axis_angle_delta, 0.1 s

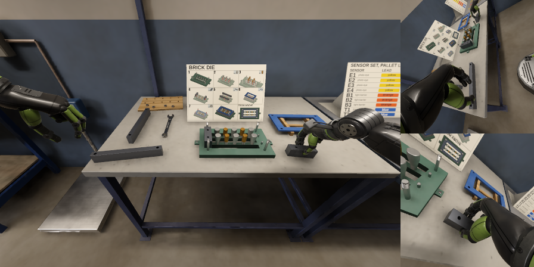R 523 -417 36, 0 0 -100, 99 -14 0, 29, tips 15 24 124, 24 68 125, 6 68 125, -10 40 66, -21 39 59. L 405 362 200, 0 0 -100, -51 86 0, 29, tips 15 -24 124, 23 -69 126, 7 -69 125, -10 -40 66, -21 -39 60. Base. Camera 107 0 442, 78 0 -62, 0 -100 0

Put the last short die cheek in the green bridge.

right position: 0.0 0.0 0.0; gripper: 1.1; thumb: 0.4 3.8 -1.6; index: -0.3 -2.0 -0.7; middle: -0.1 -2.2 -0.9; ring: 0.0 0.0 -0.3; little: 0.1 0.0 -0.2
left position: 0.0 0.0 0.0; rotation: 0.07 1.00 -0.01 0.1; gripper: 2.9; thumb: 0.0 0.0 0.0; ring: 0.0 0.0 0.0; little: -0.1 0.0 0.0
base: 0.0 0.0 0.0
